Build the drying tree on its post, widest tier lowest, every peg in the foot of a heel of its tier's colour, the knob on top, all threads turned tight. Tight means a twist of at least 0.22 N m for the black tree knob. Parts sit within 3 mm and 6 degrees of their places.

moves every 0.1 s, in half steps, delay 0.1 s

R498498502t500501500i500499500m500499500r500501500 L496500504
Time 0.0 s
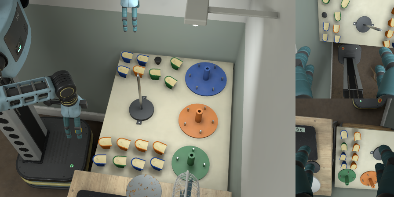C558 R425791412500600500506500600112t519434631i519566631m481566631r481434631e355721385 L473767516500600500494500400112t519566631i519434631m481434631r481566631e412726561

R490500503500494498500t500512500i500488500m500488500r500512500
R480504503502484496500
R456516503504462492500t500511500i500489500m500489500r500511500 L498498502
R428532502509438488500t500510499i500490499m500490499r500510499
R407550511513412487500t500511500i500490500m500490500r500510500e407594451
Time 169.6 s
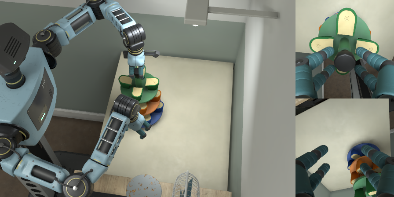C558 R476821419509599515413500550055t519464631i519536631m481536631r481464631e432792350 L477809479500600500516500401035t518526631i519474631m481474631r481526631e437775541

L498500498500350500500e500490498
L498500498502350500500
L498498500502350500500
L496498500502350500500
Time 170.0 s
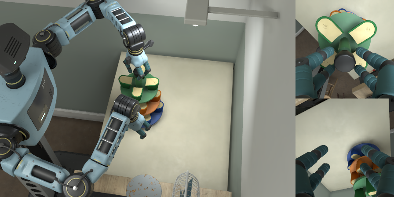C558 R476821419509599515413500550055t519464631i519536631m481536631r481464631e432792350 L477809479500600500575500434035t518526631i519474631m481474631r481526631e437774541

L496498500500350500500
L496498498500350500500
L498498498500350500500
L498498498500350500500
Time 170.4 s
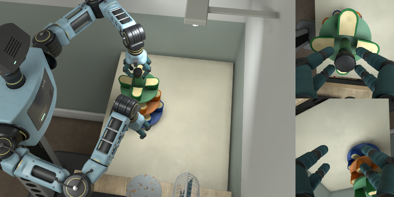C558 R476821419509599515413500550055t519464631i519536631m481536631r481464631e432793350 L477809479500600500600500508035t518526631i519474631m481474631r481526631e436773541

L498498498502350500500e500492500
L498498498502350500500
L496498498500350500500
L496500498500362500500
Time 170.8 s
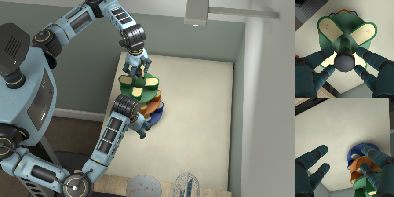C558 R476821419509599515413500550055t519464631i519536631m481536631r481464631e432792350 L477809479500600500563500577035t518526631i519474631m481474631r481526631e436772541

L496500500500380500500
L498498500500412500500
L498498500500446500500
L498498498
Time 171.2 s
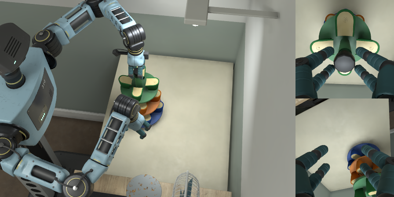C558 R476821419509599515413500550055t519464631i519536631m481536631r481464631e432792350 L477809479500600500507500600035t518526631i519474631m481474631r481526631e436772541

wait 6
L496500500
hold
hold
hold
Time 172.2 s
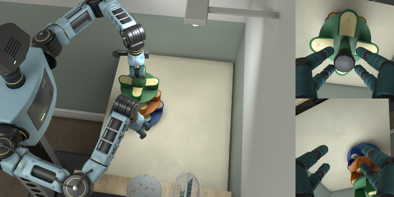C558 R476821419509599515413500550055t519464631i519536631m481536631r481464631e432792350 L477809479500600500500500600035t518526631i519474631m481474631r481526631e436772541

Lt500494500i500506500m500506500r500494500
Lt500496499i500504499m500505499r500496499
Lt500488496i500519494m500519494r500481494
L496498498500502500500t500495500i500505500m500505500r500495500
Lm500500501
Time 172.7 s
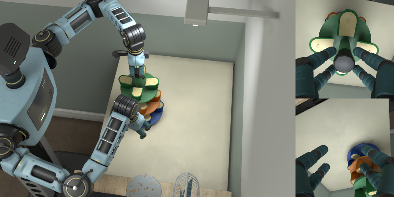C558 R476821419509599515413500550055t519464631i519536631m481536631r481464631e432792350 L477809479500600500500500600023t518520630i519481630m481481630r481520630e436772541

L496498500500506500500t500503501i500499501m500500501r500501501
L496500500500526500500t500491496i500517493m500518492r500482493
L496500498500552500500t500480490i500532482m500533482r500468483
L496500498500588500500t500476487i500536476m500538475r500463476e502500498
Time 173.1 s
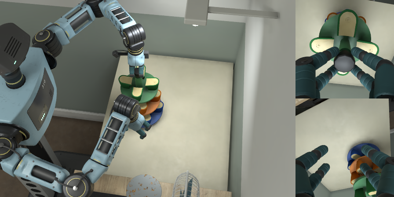C558 R476821419509599515413500550055t519464631i519536631m481536631r481464631e432792350 L477809479500600500504500600016t518517630i519484630m481483630r481517630e436772541

L496498500500616498500i500535475m500537475r500464475
L496498500500636498500t500482491i500531480m500532480r500467479
L496496500500644500500t500480490i500534477m500535476r500464476
L496496500500648500500
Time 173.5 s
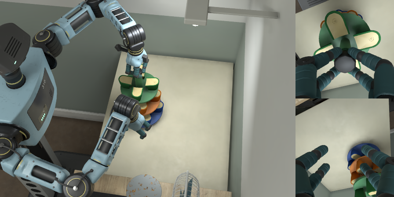C558 R476821419509599515413500550055t519464631i519536631m481536631r481464631e432792350 L477809479500600500554500584008t519513628i519488629m481487629r481514629e436772541

L496496500500650500500t499481490e502500498
L496496500500650500500r500464475
L496496500500650500500
L496496500500650500500
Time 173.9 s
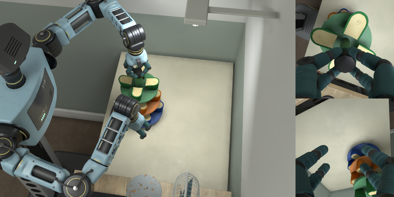C558 R476821419509599515413500550055t519464631i519536631m481536631r481464631e432792350 L477809479500600500598500521007t520512628i519488629m481487629r481514629e436773541

L496496498500650500500
L496496498500650498500
L496496498500650498500
L496498498500652500500e502500498
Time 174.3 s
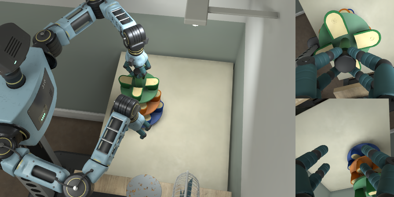C558 R476821419509599515413500550055t519464631i519536631m481536631r481464631e432792350 L477809479500600500583500445007t520512628i519488629m481487629r481514629e437774541

L496496498500652500500
L496496498500650500500
L496496498498650500500
L494498498498650500500
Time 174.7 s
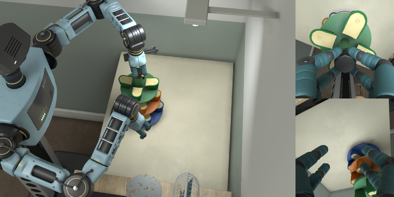C558 R476821419509599515413500550055t519464631i519536631m481536631r481464631e432792350 L477809479500600500518500402007t520512628i519488629m481487629r481514629e437774541

L494498498500650500500
L494498498500650500500
L494496498500650500500
L494496500500650500500e500500500
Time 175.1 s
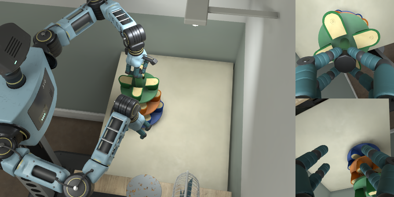C558 R477821419509599515413500550055t519464631i519536631m481536631r481464631e432792350 L478809479500600500442500419007t520512627i519488629m481487629r481514629e437775540

L494498500500652500500
L494498500500652500500
L494498500500650500500
L494498500500650500500
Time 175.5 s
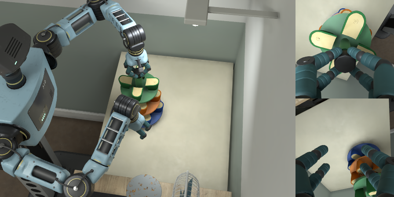C558 R476821419509599515413500550055t519464631i519536631m481536631r481464631e432793350 L478809479500600500400500495007t520512627i519488629m481487629r481514629e437776540

L494498500500646502500t498482491i501534476m501535476r501464474
L494498500500630502500i501534476m501535476r501464474
L496496500500606502500i501534477m501535476r501464475e502498498
L496496502500570500500i501534477m501535476r501464475
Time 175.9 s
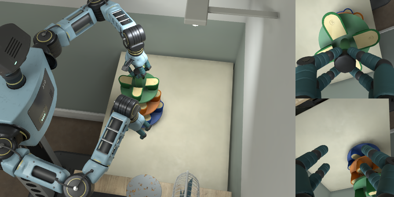C558 R476821419509599515413500550055t519464631i519536631m481536631r481464631e432793350 L477809479500600500419500559007t519512628i519488629m481487629r481514629e437777540

Li501534477m501535476r501464475
L496496502500516500500i501534477m501535476r501464475
Li501534477m501535476r501464475
Li501534477m501535476r501464475
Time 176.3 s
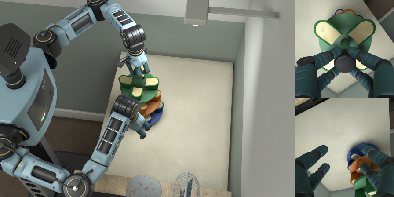C558 R476821419509599515413500550055t519464631i519536631m481536631r481464631e432793350 L477809479500600500440500580008t519512628i519488629m481487629r481514629e437776540

Li502534477m502535476r501464475
Lt499486494i501527484m501528484r501471483
Lt500495498i501510496m501510496r501489496
Lt500501500i500499500m500499500r500501500
Lt500503500i500497500m500497500r500503500
L496498500500494500500t500505500i500496500m500496500r500505500
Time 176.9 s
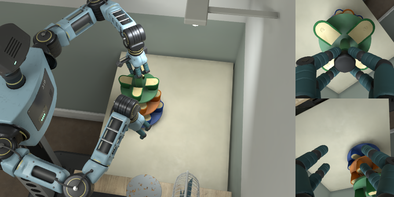C558 R476821419509599515413500550055t519464631i519536631m481536631r481464631e432793350 L477809479500600500441500581011t520513628i519486630m481484630r481516630e437776540

L496498500500474500500t499510502i500491501m500492501r500509501
L496500498500446500500t499511502i500489501m500490500r500510501
L498500498502412500500t499507502i500489501m500490501r500506501
L498500498502384500500i500495501m500495501
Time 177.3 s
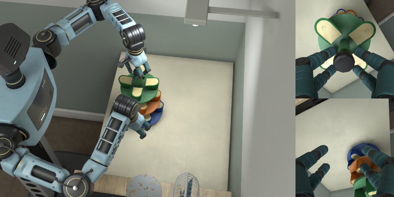C558 R476821419509599515413500550055t519464631i519536631m481536631r481464631e432793350 L477809479500600500429500571030t519524630i519477630m481476630r481524630e437776540

L498498498502364500500t500501501i500499501m500499501
L498498500500356498500m500501500
L496498500500352498500i500501500m500502500
L496498500500352498500e498494502
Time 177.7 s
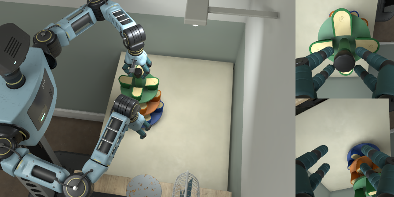C558 R476821419509599515413500550055t519464631i519536631m481536631r481464631e432793350 L477809479500600500400500508035t519525631i519474631m481473631r481525631e437776540

L496498498500352500500m500501500
L498498498500352500500
L498500498500352500500
L498498498500352500500
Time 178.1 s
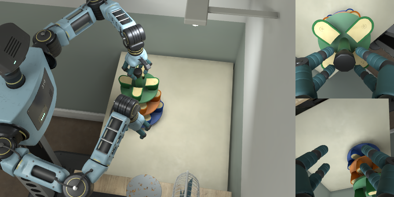C558 R476821419509599515413500550055t519464631i519536631m481536631r481464631e432792350 L477809479500600500424500435035t519525631i519474631m481474631r481525631e437776540

L496498498500350500500e498492502
L496498498500350500500
L496498498502350500500
L496500498502352500500
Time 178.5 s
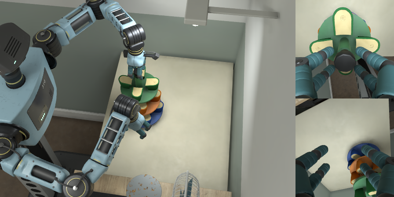C558 R476821419509599515413500550055t519464631i519536631m481536631r481464631e432792350 L477809479500600500503500400035t519525631i519474631m481474631r481526631e437774541

L498498498502352500500
L498498500502352500500
L498498500500352498500
L496498500500352498500e498490500
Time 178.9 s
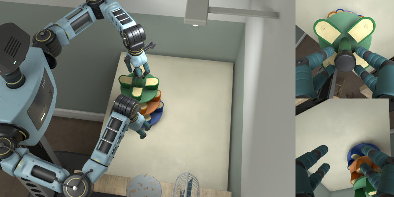C558 R476821419509599515413500550055t519464631i519536631m481536631r481464631e432792350 L477809479500600500566500425035t519525631i519474631m481474631r481526631e437774541

L496498498500352498500
L496498498500350500500
L498498498500350500500
L498500498500350500500
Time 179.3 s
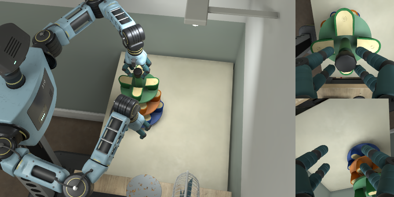C558 R476821419509599515413500550055t519464631i519536631m481536631r481464631e432793350 L477809479500600500600500495035t519525631i519474631m481474631r481526631e436773541

L498500498500352500500
L498500498500352500500
L496498498500352500500e502492496
L496498500500354500500
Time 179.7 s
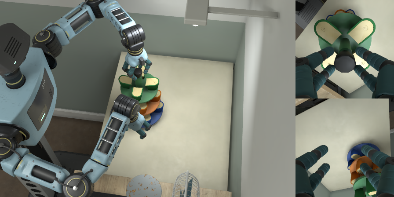C558 R476821419509599515413500550055t519464631i519536631m481536631r481464631e432793350 L477809479500600500574500567035t519525631i519474631m481474631r481526631e436773541

L496498500500370500500
L498498500500394500500
L498498498500430500500
hold
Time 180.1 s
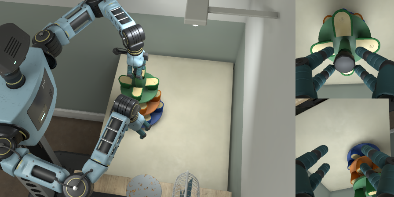C558 R476821419509599515413500550055t519464631i519536631m481536631r481464631e432792350 L477809479500600500516500599035t519525631i519474631m481474631r481526631e436772541

hold
hold
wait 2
Lt500494500i500506500m500506500r500495500
Lt500496499i500504499m500504499r500497499
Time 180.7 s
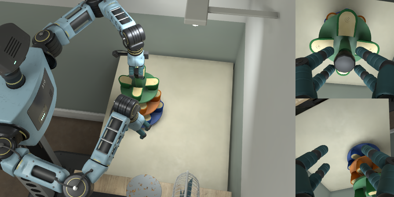C558 R476821419509599515413500550055t519464631i519536631m481536631r481464631e432793350 L477809479500600500505500600035t519525631i519474631m481474631r481525631e436772541

Lt500488496i500519494m500519494r500482495
Lt500495500i500505500m500505500r500496500
L498500500500502500500t500498501m500500501r500498501
L496498500500506500500t500501501i500502500m500503500r500497500
